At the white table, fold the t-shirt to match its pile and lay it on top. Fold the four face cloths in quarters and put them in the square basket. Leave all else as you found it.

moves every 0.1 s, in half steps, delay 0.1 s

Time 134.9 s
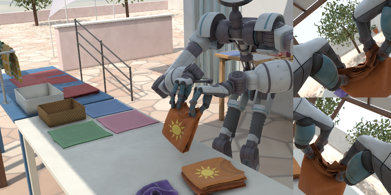C518 R528630622467577446460437434005t522539655i530564655m505564655e519648770 L543629597445577467566564539002t522463653i530441654m510441653e704592636

R502488438501504497500 L502488436501504497500
R508490436501504497500 L506488432501504497500
R512490434502504499500 L508490432501504497500
R513490434 L510492431
R513494434500504500500e530472442 L510492431500502500500
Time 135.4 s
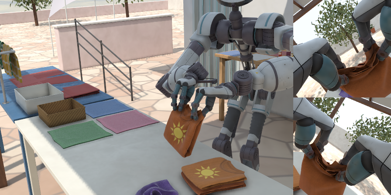C518 R530627603466579448457438434005t521539655i530564655m505564655e526642753 L544626578446578470569562538002t522463653i530441654m510441653e701584635

R512496434500504500500 L509494433502504499500
R511496437 L508496436
R512498441500502500500 L507498439499502498500
R510502446500504500500 L507502443499502498500
R509502449e528474458 L507502445500502500500
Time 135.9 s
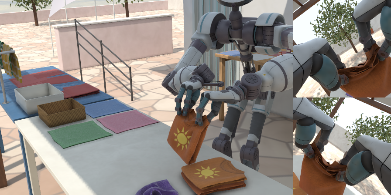C518 R533626586465579450454439435005t521539655i530564655m505564655e536634739 L546625561445579472570562536002t522463653i530441654m510441653e695575633

R510506450500502500500e515462463 L506506448500502500500
R508508451500502500500e507452465 L505504450499502498500
R507506454e505450465 L505504455499502498500
R506508458500502500500e506450467 L506508456
R507508460e507452469 L505508459500502500500
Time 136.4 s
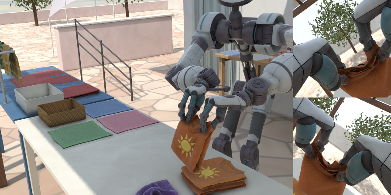C518 R535628574463579451453439436005t521539655i530564655m505564655e539622729 L547627548445579473571561534002t522463653i530441654m510441653e686570632

R506508463500502500500e510452472 L505508461
R504508468e509454475 L505508465
R506506472e510460478 L503506471
R503504486e505478487 L502506484
Re501492497
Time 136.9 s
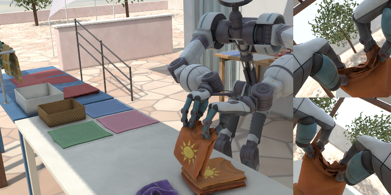C518 R536630567463579451453438437005t521539655i530564655m505564655e541612723 L548629541444579474571561534002t522463653i530441654m510441653e679570632

hold
hold
R500502500
hold
L500500500500502500500
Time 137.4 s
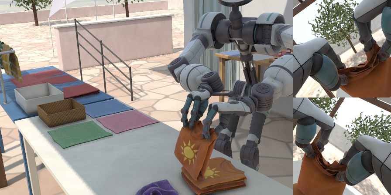C518 R536630567463579451453439437005t521539655i530564655m505564655e541612723 L548629541444579474571561534002t522463653i530441654m510441653e679570632

hold
hold
hold
hold
hold
hold
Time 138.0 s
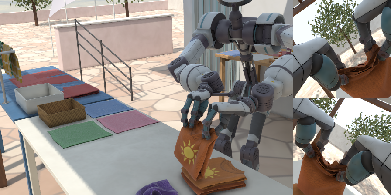C518 R536630567463579451453439437005t521539655i530564655m505564655e541611723 L548629541444579474571562533002t522463653i530441654m510441653e679570632

hold
R501492497e497488497 L501492497
R501486493e495476493 L501486493
R501484491e500472489 L502484490
R502486488e504472490 L502486488
R503492486e508474488 L500490485
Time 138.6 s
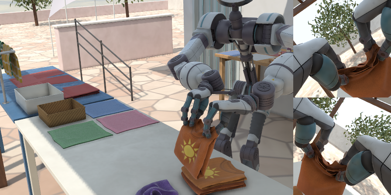C518 R536627564463579451453438437005t521539655i530564655m505564655e541606721 L548625539444579474571562533002t522463653i530441654m510441653e678567632

R502498484e511476485 L501500482
R502502484e512480486 L501504482
R500502485e512482488 L502504484
Re508488492
hold
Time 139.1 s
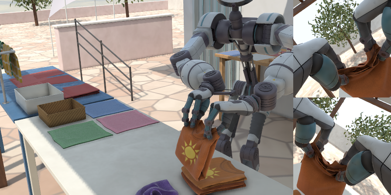C518 R536627561463579451453439437005t521539655i530564655m505564655e544601718 L549626535444579474571562533002t522463653i530441654m510441653e674568632

L500498500
R500500500
hold
hold
hold
